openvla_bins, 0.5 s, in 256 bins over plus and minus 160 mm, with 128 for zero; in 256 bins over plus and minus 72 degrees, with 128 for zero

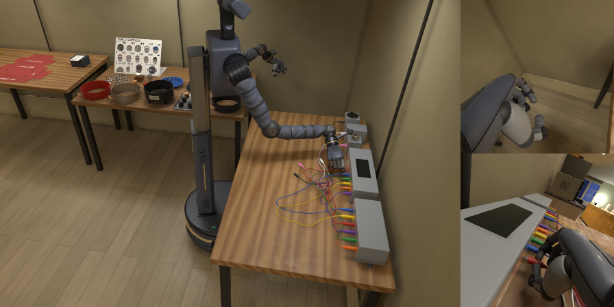R 563 90 1782, 28 94 19, -16 24 -96, 0, tips 18 35 106, 19 56 108, 7 45 63, -10 43 55, -22 42 51. L 327 -505 2342, 19 92 33, -84 33 -44, 12, tips 17 -27 107, 17 -66 108, 6 -44 74, -10 -40 66, -21 -39 60. Base. Camera 2032, -1 -80 -60

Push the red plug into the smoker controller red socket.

128 128 127 128 128 128 0 129 133 125 129 123 124 128 128 128 128 128 128 128 128 128 128 128 128 128 128 128 33 128 128 128 128 128 128 128 128 128 128 128 128 128 128 128 128 128 128
